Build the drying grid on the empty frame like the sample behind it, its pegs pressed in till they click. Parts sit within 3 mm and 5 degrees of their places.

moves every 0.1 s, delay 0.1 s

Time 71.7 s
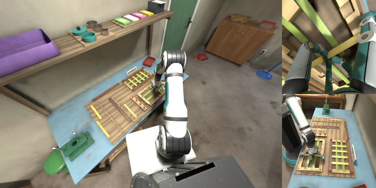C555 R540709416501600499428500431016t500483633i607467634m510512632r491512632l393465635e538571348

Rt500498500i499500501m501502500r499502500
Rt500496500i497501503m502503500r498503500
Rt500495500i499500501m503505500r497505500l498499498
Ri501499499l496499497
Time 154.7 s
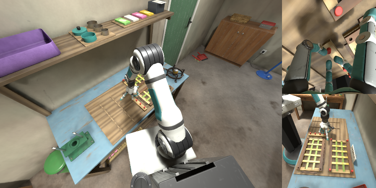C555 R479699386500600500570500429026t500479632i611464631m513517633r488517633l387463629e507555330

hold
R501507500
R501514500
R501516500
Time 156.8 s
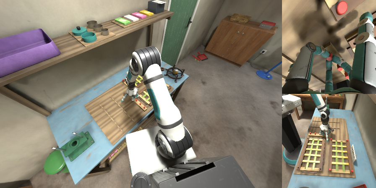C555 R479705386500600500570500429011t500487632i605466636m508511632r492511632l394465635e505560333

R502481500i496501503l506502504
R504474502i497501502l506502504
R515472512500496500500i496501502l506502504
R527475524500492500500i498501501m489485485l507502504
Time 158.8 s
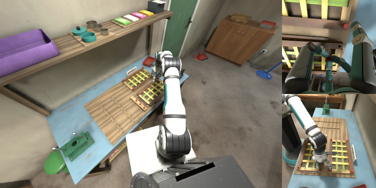C555 R542692447499600500600501492011t500487632i589471645m508511632r492511632l411471646e539584354

R516510514500495500500
R510510508500497500500
R504507503
R501501500
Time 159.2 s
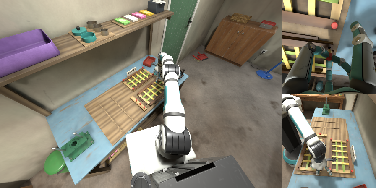C555 R549696453500600499600500499011t500487632i589471645m508511632r492511632l411471646e542598357

R500499498501500500500
hold
hold
hold
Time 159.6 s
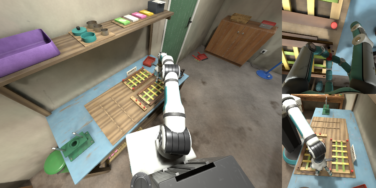C555 R549697453500600500600500499011t500487632i589471645m508511632r492511632l411471646e542598357

hold
R499498499
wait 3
R499500498
R498502497
R498502497t500517485m489485484l499499499
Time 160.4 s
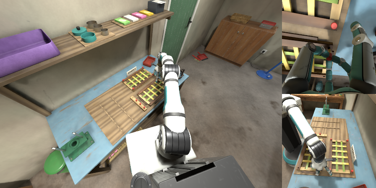C555 R548697453500600500600500499011t500487632i589471645m508511632r492511632l411471646e542598357

R499502498
R500503499
R501504499l501500500
R501504499
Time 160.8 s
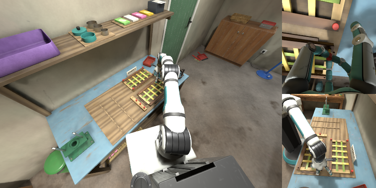C555 R548698452500600500600500499011t500487632i589471645m508511632r492511632l410471645e542598357

R500503499
R500502498
R501500498
hold
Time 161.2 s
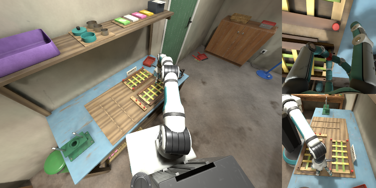C555 R548700452500600500600500499011t500487632i589471645m508511632r492511632l411471645e542600357

R501499498
R501500498
R501501498
R500502499
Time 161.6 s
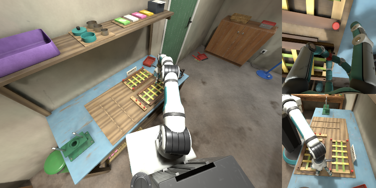C555 R548700452500600500600500499011t500487632i589471645m508511632r492511632l411471645e542599357

R500503499
R500505499
R500506498
R500508498
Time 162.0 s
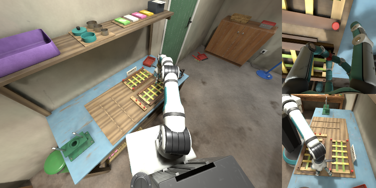C555 R548701453500600500600500499011t500487632i589471645m508511632r492511632l411471645e542601358

R500508499
R500508499
R500510498
R500512498
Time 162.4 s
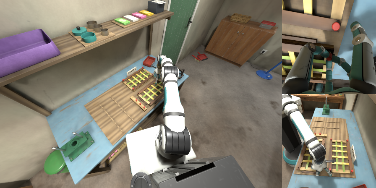C555 R548703453500600500600500499011t500487632i589471645m508511632r492511632l411471645e542603358

R500513498
R500511498
R500510497
R500510497
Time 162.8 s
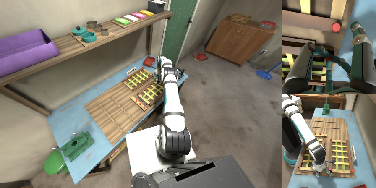C555 R548705453500600500600500499011t500487631i589471645m508511632r492511632l411471645e542605359

Rm489485486r510486487
hold
hold
R500504497
R500500497t500514489m492488490r508489490
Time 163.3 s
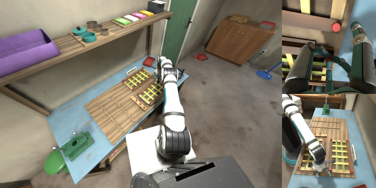C555 R548705454500600501600500499011t500487631i589471645m508511632r492511631l411471645e542605359

R500499497t500505497m497496497r503496497
Rt500499500m500500499r500500499
R500499497m500501500r500501500
Rt500499500m500501500r499501500
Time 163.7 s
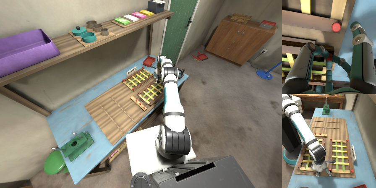C555 R548705452500600500600500499012t500487632i589471645m509512632r492511632l411471645e542604358

Rt500499499
Rt500497499m501502499r498502500
Rt500493500i508498496m503504499r497504500l492498496
Rt500494501i513496492m503505500l485495491
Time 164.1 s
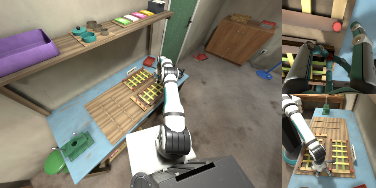C555 R548705452500600500600500499017t500484631i589471645m510514632r491513632l411471645e542603358

Ri518494488m502503501r497503501l484495490
R500497499i513496491l485495490
R500490499i510497492
R498481496500499500500i507498495l493498495
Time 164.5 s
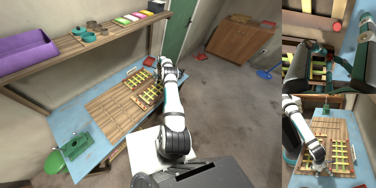C555 R548705452500600500600500499026t500479632i607465634m513518633r488517632l392465634e542603358

R490476486500496500500
R480477474500493500500
R473482464500490500500l499500499
R469487459500488500500i501500499l498499498
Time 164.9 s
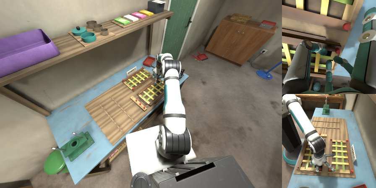C555 R543696445500600500600500506026t500479632i612464630m513518633r488517632l389464631e540589355

R467491457500488500500
R466493456499488500500
R467495456499487500500
R467497457499487500500
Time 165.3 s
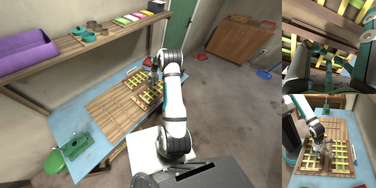C555 R529693427500600500597500524026t500479632i613464629m513518633r488517632l387463629e534570347

R467498457499488501500
R467499457499488501500
R467500457500488500500
R467501457500488500500
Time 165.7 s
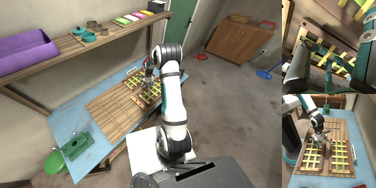C555 R515692409500600500591500542026t500479632i613464629m513518633r488517632l387463629e527559339

R467502457499487500500
R468503457499487500500
R469505459500488501500
R471506462500489501500
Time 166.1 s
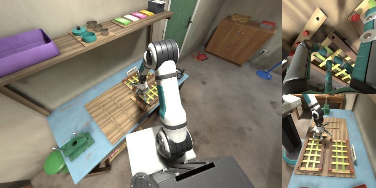C555 R501693391500600500582500558026t500479632i613464629m513518633r488517632l387463629e520552331

R476507467499491500500
R480508473499492500500
R486509480500494501500
R491509486500496501500
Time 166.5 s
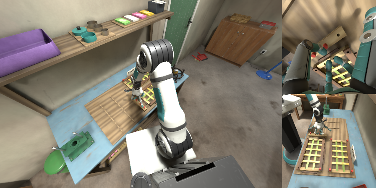C555 R490697379500600500573500568026t500479632i613464629m513518633r488517632l387463629e514550327

R496505492
hold
hold
hold
hold
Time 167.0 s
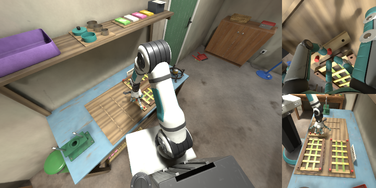C555 R488699376500600500572500570027t500479632i613464629m513518633r488517632l387463629e511550326

hold
R502499500
hold
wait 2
R501507499
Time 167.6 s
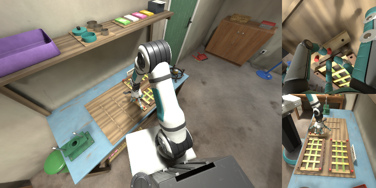C555 R489699376500600500572500570027t500479632i613464629m513518633r488517632l387463629e512550326

R501514500
R501515500
R501512500
R502506499
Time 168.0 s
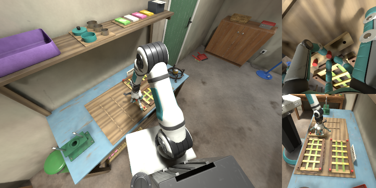C555 R489704376500600500572500570027t500479632i613464629m513518633r488517632l387463629e510553329

hold
hold
Rt500501500m499498500r501499500
Rt500505500m497496500r503496500
Rm497496500
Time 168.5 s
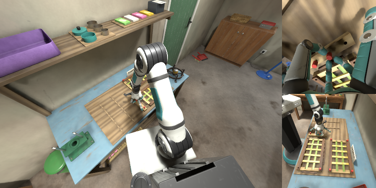C555 R489706376500600500572500570026t500479632i613464629m513517633r488517633l387463629e510554330

Rt500505500m497496500r503496500
Rt500505500m497496500r503496500
Rt500505500m497496500r503496500
Rt500499500m499499499r503496500
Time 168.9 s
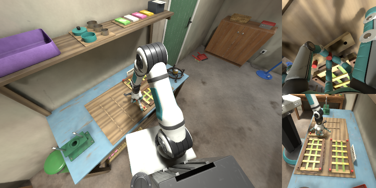C555 R489705376500600500572500570014t500485633i613464629m509513633r491512633l387463629e510554330

Rt500506495i498500502m496494495r504495495l502501501
Rt500514488i495501504m492489489r507490489l504502504
Rt500515488i494502505m492489489r508490489l506502505
Rt500513490i494502505m493490491r507492492l506502505
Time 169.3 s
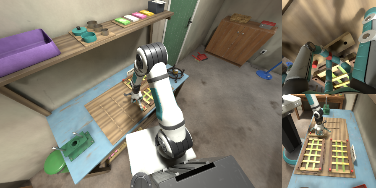C555 R489705376500600500572500570010t500486632i611464631m508511632r493510632l389464631e510554330

R501495499i494502505l506502505
R501490500i494502505r507491491l506502505
R501484500t500513489i494502504m493489490l506502504
R502479502i494502504l506502504
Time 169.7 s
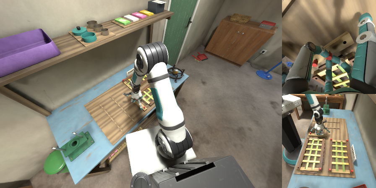C555 R489704376500600500572500570010t500487632i604466637m508511632r493510632l396466637e511553329

R504478513t500514488i494502504r507490490l506502504
R506482525i493502504m492488489l507502504
R508489533i493502504
R508495534t500515487r508489489
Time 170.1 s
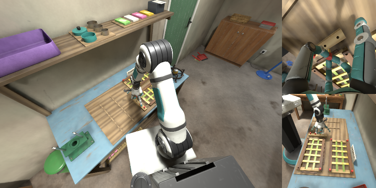C555 R490696382500600500572500570010t500487632i596469642m508511632r493510632l403469642e513550327

R508498530i496502502l504501502
R506500524
R505503517t500516486i497501501m491487488l503501501
R504505512r509488488l502501501
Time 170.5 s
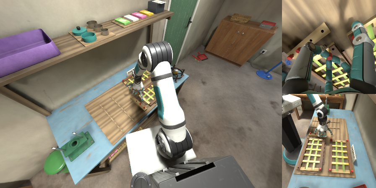C555 R492695395500600499572501570010t500487632i591471645m508511632r493510632l408470644e515554332

hold
R501501501t500517485m491486487l501500500
Rr509487487
R501499499t500517484m491485486
